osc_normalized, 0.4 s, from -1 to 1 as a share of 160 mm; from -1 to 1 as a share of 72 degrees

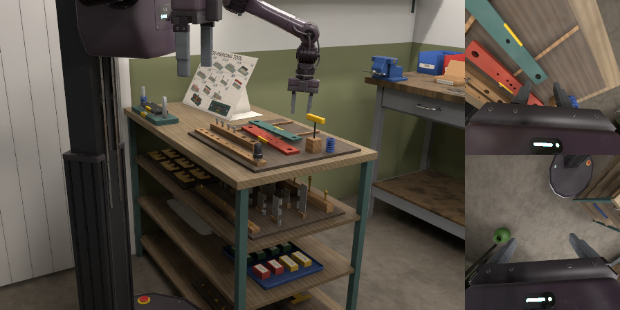R 339 -370 1236, 0 0 -100, 0 100 0, 110. L 424 544 944, -4 -10 -99, 100 7 -5, 45. Base. Camera 626 -1176 1361, -25 91 -33, 96 26 1

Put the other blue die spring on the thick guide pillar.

[0.000, -0.002, -0.001, 0.000, 0.000, 0.000, -1.00, 0.519, -0.452, -0.128, -0.027, -0.009, -0.428, 0.18, 0.000, 0.000, 0.000]
